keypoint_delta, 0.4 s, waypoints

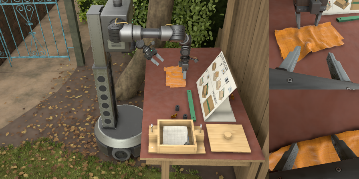R 319 1148 1725, 0 100 0, -6 0 -100, 76. L 138 1073 1800, 70 53 -47, -56 0 -83, 61. Base. Camera 1968, -3 59 80, 100 5 0

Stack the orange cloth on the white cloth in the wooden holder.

R500508500500499500500499500 B500500500
